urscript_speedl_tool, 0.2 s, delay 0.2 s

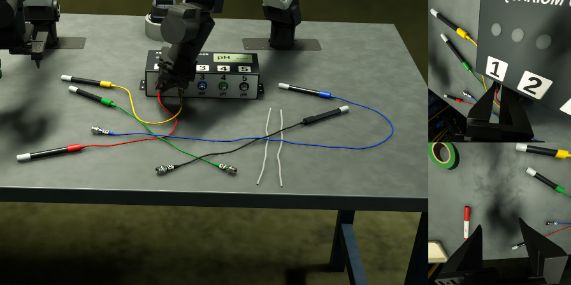R -372 664 1305, -2 100 3, 100 1 8, 75. L -87 739 1362, -43 90 -6, 90 43 2, 13. Camera 1629, 2 54 84, 100 -4 0

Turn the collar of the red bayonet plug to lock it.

speedl(in_tool([0.000, 0.000, 0.000, 0.00, 0.00, 0.00]), a=5) # right
rq_move(0) # right
speedl(in_tool([0.007, 0.004, 0.003, 0.14, 0.04, 0.00]), a=5) # left
rq_move(156) # left
